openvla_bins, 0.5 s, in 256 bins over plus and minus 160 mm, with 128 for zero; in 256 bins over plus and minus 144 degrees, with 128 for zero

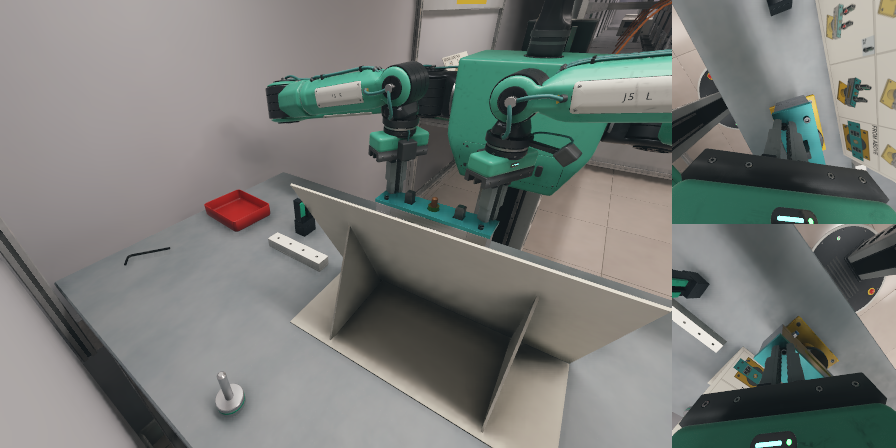R 128 -82 701, 2 83 55, 94 -20 27, 9. L 284 -19 600, 2 84 55, -91 25 -34, 9. Base. Camera 474, -2 -83 -55

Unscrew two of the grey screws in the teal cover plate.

128 128 128 128 128 128 55 128 128 128 128 128 128 55 128 128 128
